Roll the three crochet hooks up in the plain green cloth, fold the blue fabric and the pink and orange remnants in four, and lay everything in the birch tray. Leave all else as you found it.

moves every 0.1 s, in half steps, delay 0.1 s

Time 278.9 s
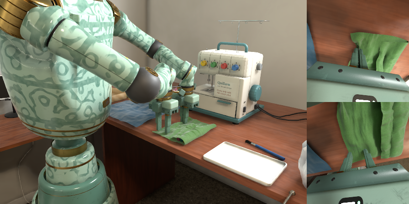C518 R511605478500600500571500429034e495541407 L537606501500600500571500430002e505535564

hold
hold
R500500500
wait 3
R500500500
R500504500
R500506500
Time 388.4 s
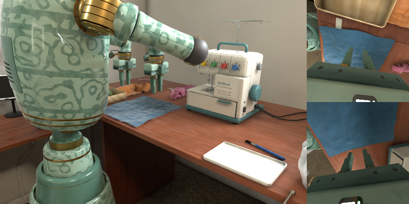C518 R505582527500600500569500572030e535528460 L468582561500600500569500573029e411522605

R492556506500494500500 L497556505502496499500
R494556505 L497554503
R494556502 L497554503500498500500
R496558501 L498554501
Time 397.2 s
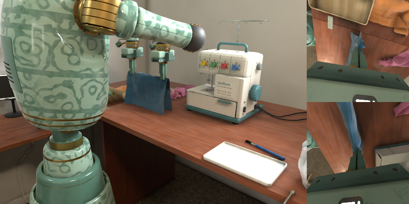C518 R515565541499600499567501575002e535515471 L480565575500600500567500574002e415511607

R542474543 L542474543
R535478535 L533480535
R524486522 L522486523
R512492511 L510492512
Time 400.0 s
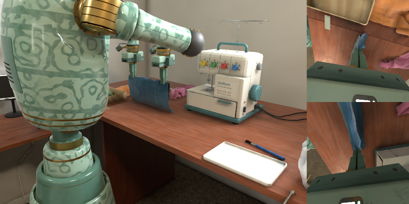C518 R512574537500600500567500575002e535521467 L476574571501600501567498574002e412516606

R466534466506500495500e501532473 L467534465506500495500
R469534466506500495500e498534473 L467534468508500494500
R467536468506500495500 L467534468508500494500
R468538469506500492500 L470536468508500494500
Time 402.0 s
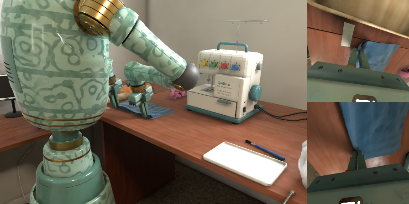C518 R493605518518597518565475572030e528545450 L458604552518596519564474572030e403539597

R499502498
R499498498 L499498498
R497486497 L497484497
R497468497498504501500 L496468495498504501500
R496454498494512508500 L497456497492512509500
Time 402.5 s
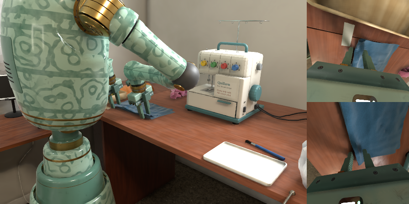C518 R492603517517597518565475572030e529543451 L457602552518597519565474572030e404538598

R497450503490522516500 L501450502489520518500
R495458507492528515500 L511456507490528516500
R493470511493532511500 L521468509492532512500
R492480512497534508500 L528480511495532510500
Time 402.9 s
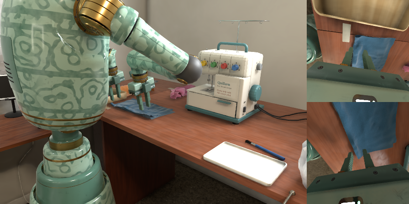C518 R492594518510599510578486561030e531538456 L459593552511599510578485561030e406531602

R493486511498534507500 L533486514498534507500
R493490511498534507500 L534490516497536505500
R492492512498536507500 L534490516497536505500
R492492515498536504500 L534490516497534505500
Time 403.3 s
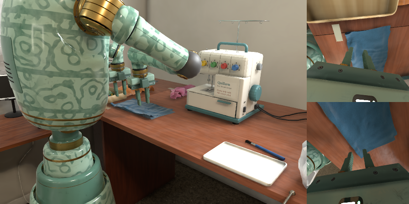C518 R490591520507600505592492539030e531536460 L466590555507600505592492539030e411528603

R492490515498534504500e494496521 L534490516497534505500
R490492513498534507500 L536490517498534504500
R490494513498534507500 L534490516500536506500
R490494513500534506500 L533492514500536506500
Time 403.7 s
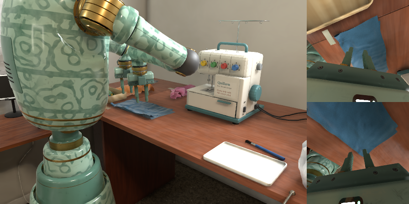C518 R488589524503600501599496514030e530535464 L473588559504600502599496515030e416526602

R489494515500536506500 L534494513497534505500
R487496516498536504500 L533496508497534503500
R487500519500534503500 L532500504498536501500
R486502520501534502500 L534504500500536500500
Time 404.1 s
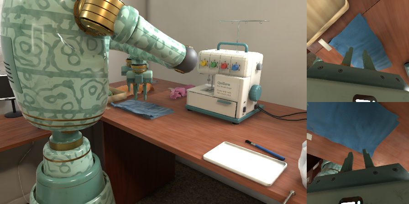C518 R486589527500600499599500488030e528533469 L480587561500600500599500488030e421526601

R486502520502536499500 L534506497502536499500
R484504519502536499500 L533508496502536499500
R484506519500536500500e484506519 L533508496500536500500
R484506521500534500500e481508518 L532508494500534500500
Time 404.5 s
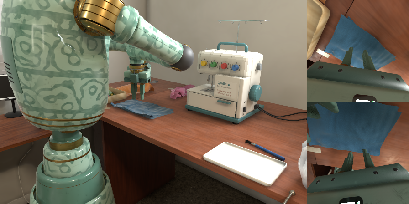C518 R483590531500600499592499462030e525533473 L488589560500600500592500462030e427528598

R484506521503534500500 L532508494500534500500
R483506520503536500500 L533508496500536497500
R484506519500534500500 L532506494500534497500
R487504516500526500500 L525504495500526500500
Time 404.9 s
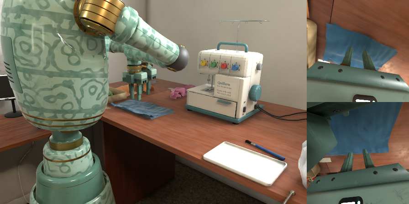C518 R479591536500600499579500439030e522533478 L495591559500600500579500439030e433530594

R491502511502518499500 L517504496500520500500
R495500504502510499500 L509502498
hold
hold
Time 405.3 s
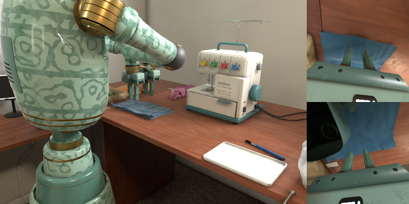C518 R478592538501600499571499430030e521533479 L498591559500600500572500430030e435530593

R499510498 L502508499
R499520498 L503518497
R496530498501500502500 L505528496
R494536500 L506534495
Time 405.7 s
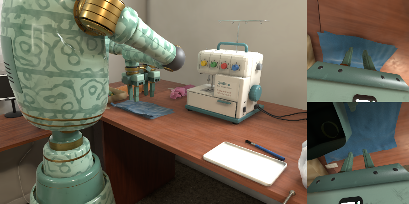C518 R478595538500600500571499430030e520536478 L499594558500600500572500430030e435532591

R494540500 L506538495
R496538501501500502500 L507536496
R497532500 L506530498
R499522498 L503520497
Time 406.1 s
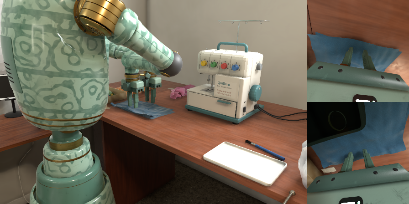C518 R477603538499600500571501430030e517540477 L500602558500600500572500430030e436536588

R499510498 L500508497
hold
hold
hold
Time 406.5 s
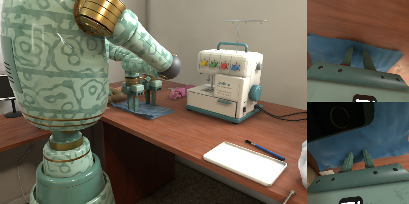C518 R477605538499600501571501430030e516541477 L501604557500600500572500430030e436537588

hold
R500500500 L500500500
R500502500 L500502500
R499504498 L500504500
R499504498 L499504498
R499504498 L499504498
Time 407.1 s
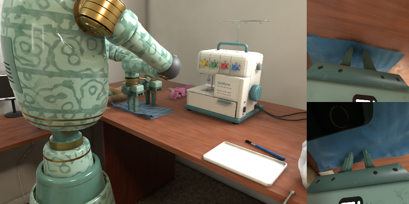C518 R477606538499600501571501430030e516542476 L501605557500600500572500430030e436537587

R500504500 L500504500
R500506500 L500504500
L500506500
hold
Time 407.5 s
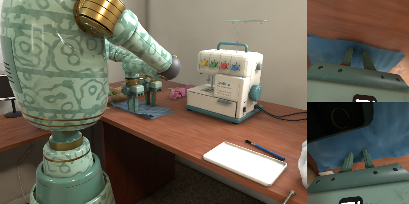C518 R477606538499600501571501430030e516542476 L501606557500600500572500430030e436538587

hold
R500504500500500500496 L500506500500500500496
L500504500
L500504500500500500496
R499504498500500500496
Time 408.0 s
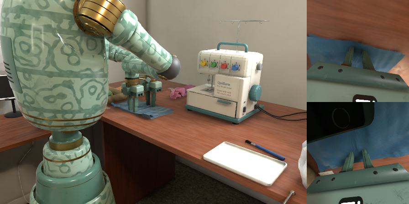C518 R477606538499600501571501430026e516542476 L501605557500600500572500430022e436538587

L498504501500500500496
R499506498500500500496
L498504501500500500496
R500504500500498500496
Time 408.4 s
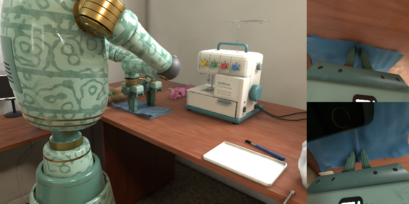C518 R477606538499600501571501430018e516542476 L501605557500600500572500430015e436538587

L500504500500500500496
R500504497500500500496
L500504500500500500497
R499504498500500500497
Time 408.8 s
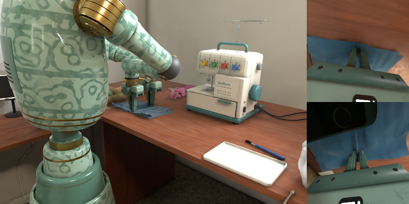C518 R477606538499600501571501430010e516542476 L501605557501600500572500430011e436538587

R499506498 L497504500500500500497
R500506500500500500497
hold
R499504498 L500506500
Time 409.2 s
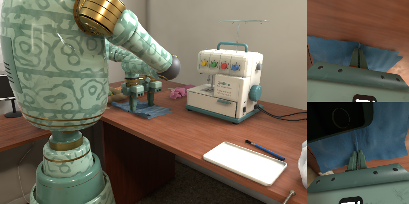C518 R477606538499600501571501430005e516542476 L501606557501600500571499430002e436538587

hold
hold
R500504500498500501506 L500504500
hold
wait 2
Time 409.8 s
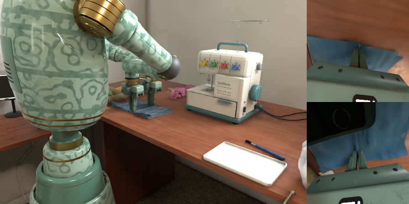C518 R477606538499600501571501430006e516542477 L501605557501600500571500430002e436538587

hold
R499506498
hold
hold
R499504498
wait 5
R500506500
hold
hold
R499500498 L498500501
R500492497 L498492501
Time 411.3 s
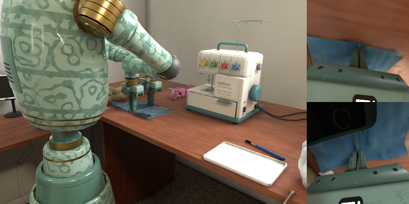C518 R476606538499600501571501430006e516542476 L501605557500600500571500430002e436538587

R500482500 L500482500
R500474500 L500474497
R499472498 L499472498
R499474498 L500474500
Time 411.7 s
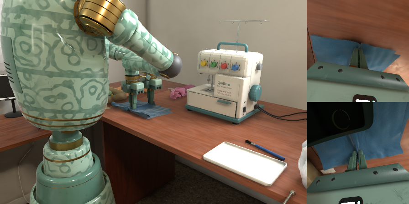C518 R477601538499600501571502430006e518539477 L501601557501600500571500430002e436535589

R498480501 L500480500
R498486501 L500486500
hold
hold
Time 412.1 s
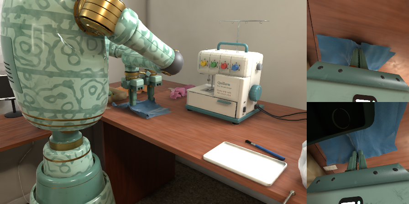C518 R477598538499600501571501430006e519537478 L501598557501600500571499430002e436534590

hold
R499498498 L500498500
R499492498 L500494500
R500488500 L500488500
R500482500 L500482500
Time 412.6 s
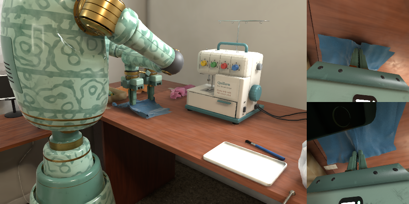C518 R477597538499600501571501430006e519537478 L501597557501600500571500430002e436533590

R500478500 L499478498
R499476498 L499476498
R499478498 L500476500
R500482500 L500480500
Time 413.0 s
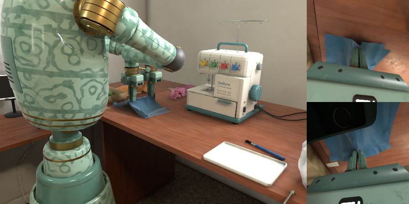C518 R477592538499600501571501430006e521534479 L501592557501600500572499430002e437530591

R500488500 L500488500
L500494500
R499496498
R499498498
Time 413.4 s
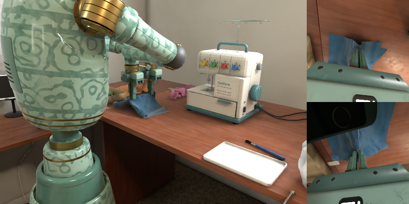C518 R477591538499600500571501430006e521533479 L501590557501600500571500430002e437530591

hold
hold
R500492500
R500484500
R500476503
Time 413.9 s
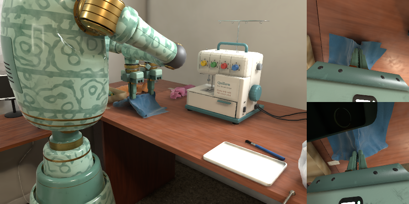C518 R477589538499600501571501430006e521532479 L501590557500600500571500430002e437530591

R500472503
R503468503
R503468503
R503474503
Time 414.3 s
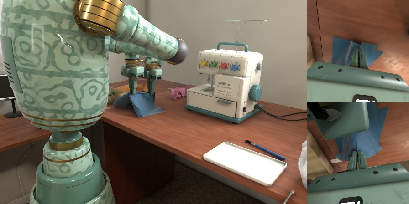C518 R477583539499600501571501430006e523527481 L501590557500600500571500430002e437530591

R500482503
R498490501500500500500
hold
hold
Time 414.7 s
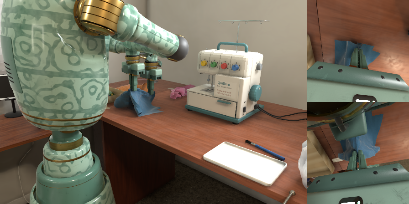C518 R478581540499600501571501430006e523525481 L501590557500600499571499430002e437529591

hold
L500498500500500500500
hold
L500500500
hold
L500500500502500499540
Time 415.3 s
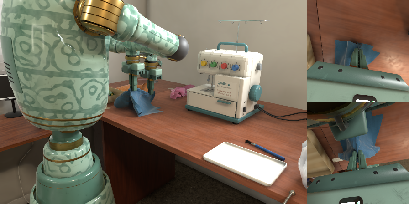C518 R478581540499600501571501430006e523525481 L501590557500600499571499430002e437529591

L500500500502500499540
R500500500 L500500500500500500525
R501498502 L500504500
R500496500 L501506502
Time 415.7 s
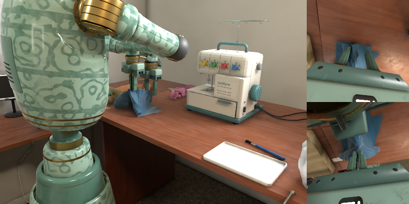C518 R478581540499600500572501430006e523525482 L501590557500600499571500430044e437530591

R500494500 L498510501502500499500
R500494500 L497512500
R499492498 L499512498
R499492498 L500510500
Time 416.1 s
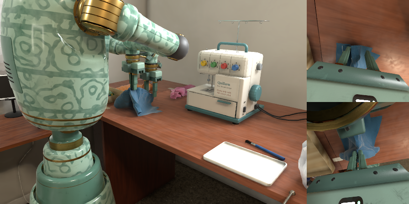C518 R478579540499600501571501430006e523524482 L501593557500600500571500430044e437531591

L500506500
hold
R500498500
hold
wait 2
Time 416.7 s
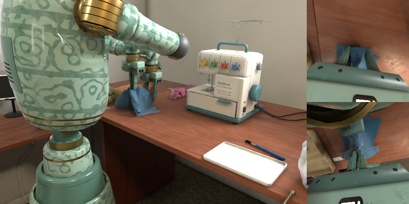C518 R478579540499600500571501430006e524524482 L501594557500600500571500430044e437531591

R497502497 L496494501500500500504
R496506498 L493490501
R495510497 L488496502
R493512498 L485504505
R494510500 L488514502
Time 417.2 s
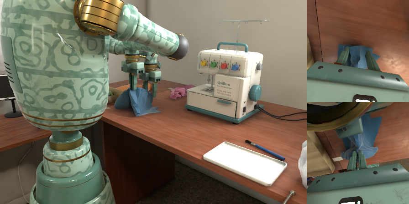C518 R477580539499600500572501430006e523525482 L499593558500600500571500430048e435531592

R497508500 L494520500
R499510498 L499524498
R499510498 L500524497
R499510498 L500524497
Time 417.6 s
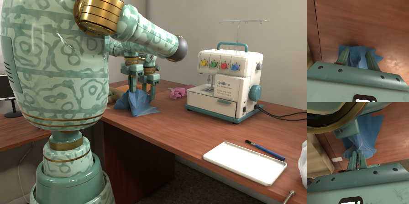C518 R477583539499600500572501430006e522527482 L498597558500600500571500430048e434534591

R499508498 L502522499
R500508500 L500518500
L500512500
R499502498 L499506498
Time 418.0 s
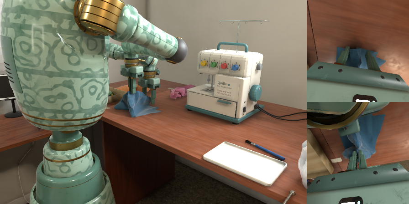C518 R477585539499600500571501430006e522528481 L498602558500600500571500430048e434536590

R499500498
hold
hold
L500500500500500500496
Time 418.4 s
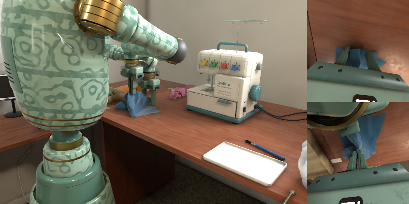C518 R476585539499600501571501430006e522528481 L498603558500600500571500430048e434536589

hold
L497500500500500500496
hold
L498502501500500500496
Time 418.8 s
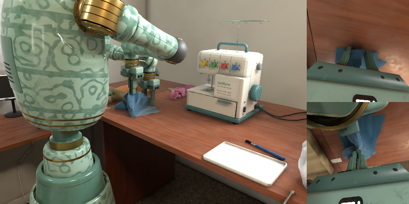C518 R476585539499600501571501430006e522528481 L498603558500600500571500430040e434536590

L498502501
L497500500500500500496
L497500500
L499500498500500500496
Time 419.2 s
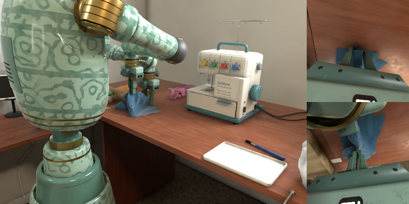C518 R476585539499600501571501430006e522528481 L498603558500600500571500430032e433536590

L500500500
L500500500500500500496
hold
L499498498500500500496
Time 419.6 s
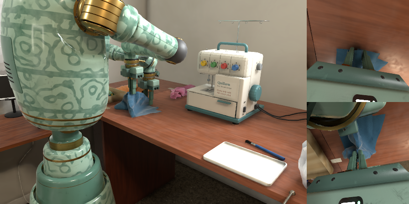C518 R476585539499600501571501430006e522528481 L498603558500600500571500430024e433536590

hold
L500498500500500500496
hold
L500500500500500500496
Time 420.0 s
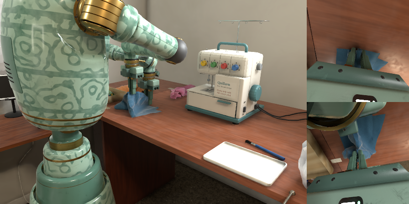C518 R476585539499600501571501430006e522528481 L498603558500600500571500430016e433536590

hold
L499500498500500500497
hold
L500498500500500500497
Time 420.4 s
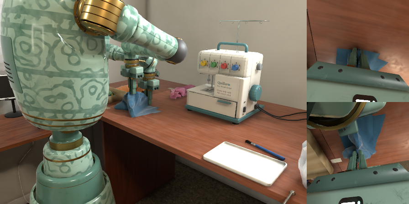C518 R476585539499600501571501430006e522528481 L498603558500600500571500430009e433536590

hold
L500498500500500500497
hold
L499500498
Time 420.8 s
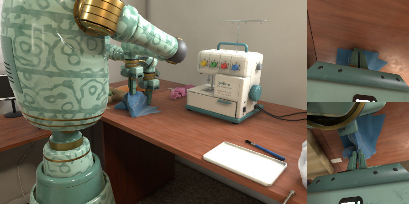C518 R476585539499600501571501430006e522528481 L498603558500600499571500430002e433536590

L499500498502500499506
hold
hold
R499498498 L501486502
L504472502
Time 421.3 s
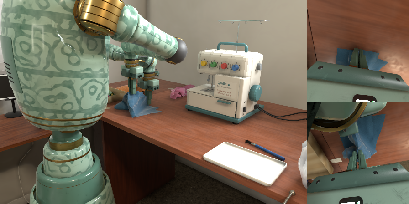C518 R476585539499600501571501430006e522528481 L498603558501600500571500430002e433536590

R499496496 L508458503
R499492496 L510448502
R499488496 L508442501
R498486494 L507442499
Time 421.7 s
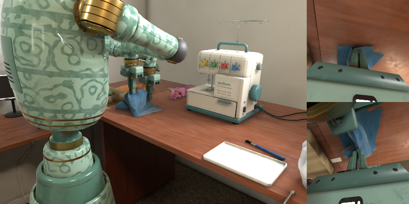C518 R476584539499600501571501430006e523527481 L500594559501600500571499430002e435530592

R498482494 L509444498
R502478493 L509444495
R507472489 L511446491
R510466484 L514446486
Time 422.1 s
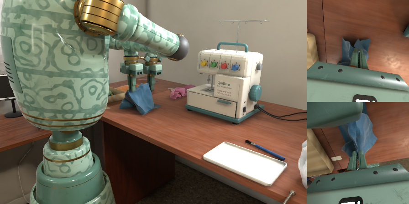C518 R477580537499600501572501430006e525523481 L501582558501600500571500430002e438523594

R516462479e521478485 L520450480
R522460476 L525454476
R523458475 L526454475
R522458476 L525456476
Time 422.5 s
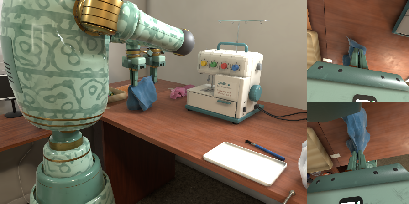C518 R481572533499600501572501430006e530517477 L506571554501600500571500430002e445517591

R517466480 L519466482
R512476487 L512476487
R506488492 L506486492
hold
